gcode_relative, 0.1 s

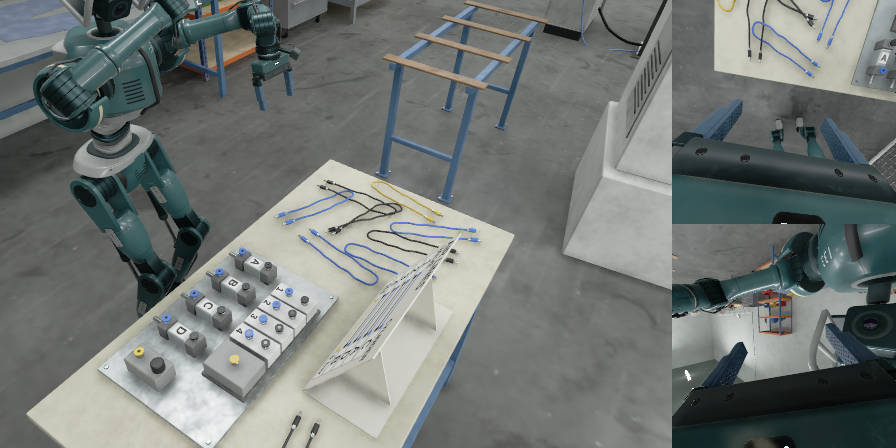R 255 14 576, -50 80 -32, -79 -57 -20, 110. L 517 69 338, 19 -6 -98, -31 -95 0, 110. Base. Camera 1033 -1170 1038, -18 73 -66, 95 29 6

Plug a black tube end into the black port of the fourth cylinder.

T1 G91 G1 X11.8 Y4.8 Z18.1 A2.1 B11.4 C-3.8 S110.0
